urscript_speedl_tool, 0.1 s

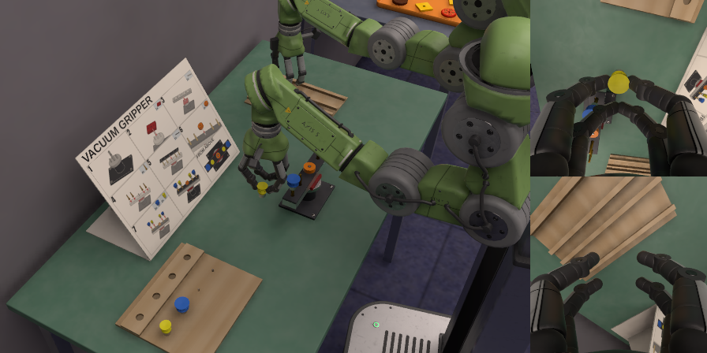R 68 1000 1390, 0 100 0, 38 0 -92, 43, tips 18 -30 146, 18 29 146, -18 30 146, -18 -29 146. L 4 943 923, -1 100 0, -94 -1 34, 15, tips 19 15 146, 18 -16 146, -18 -4 145, -18 5 145. Base. Camera 1130, 0 71 70, 100 0 0

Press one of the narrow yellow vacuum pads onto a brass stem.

speedl(in_tool([0.000, 0.000, 0.000, 0.00, 0.00, 0.00]), a=5) # right
rq_move(169) # right
set_thumb([0.000, 0.000, 0.000]) # right
set_index([0.000, 0.000, 0.000]) # right
set_middle([0.000, 0.000, 0.000]) # right
set_ring([0.000, 0.000, 0.000]) # right
speedl(in_tool([-0.222, -0.088, -0.037, 0.00, 0.02, 0.27]), a=5) # left
rq_move(255) # left
set_thumb([0.000, 0.000, 0.000]) # left
set_index([0.000, 0.000, 0.000]) # left
set_middle([0.000, 0.000, 0.000]) # left
set_ring([0.000, 0.000, 0.000]) # left
set_base([0.000, 0.000, 0.00])
